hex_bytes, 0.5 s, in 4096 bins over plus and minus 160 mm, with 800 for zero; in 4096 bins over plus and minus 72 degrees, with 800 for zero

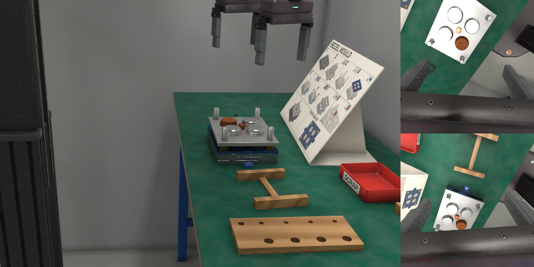R 183 186 961, 0 100 0, -84 0 -54, 110. L 98 186 1152, -1 100 0, -84 0 -54, 110. Base. Camera 488, 1 36 93, 100 -4 0

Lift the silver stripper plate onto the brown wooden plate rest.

8037FD8028008008000008037FD80180080080000096F6D6995
